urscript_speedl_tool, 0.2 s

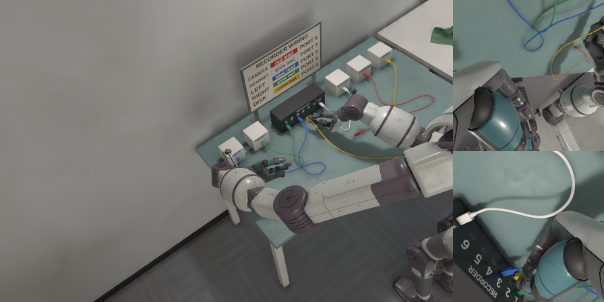R 115 1482 1251, -89 19 41, 15 98 -13, 0, tips 25 46 153, 24 70 155, 9 56 79. L -30 1344 930, 91 -41 3, -41 -91 -6, 11, tips 21 -36 153, 23 -80 155, 9 -54 93. Base. Camera 1560, -15 79 60, 98 19 0

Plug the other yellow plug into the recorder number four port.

speedl(in_tool([0.087, 0.034, 0.017, -0.01, -0.06, 0.26]), a=5) # right
rq_move(255) # right
set_thumb([0.000, 0.000, 0.000]) # right
set_index([0.000, 0.000, 0.000]) # right
set_middle([0.000, 0.000, 0.000]) # right
speedl(in_tool([0.000, 0.000, 0.000, 0.00, 0.00, 0.00]), a=5) # left
rq_move(232) # left
set_thumb([0.000, 0.000, 0.000]) # left
set_index([0.000, 0.000, 0.000]) # left
set_middle([0.000, 0.000, 0.000]) # left
set_base([0.000, 0.000, 0.00])
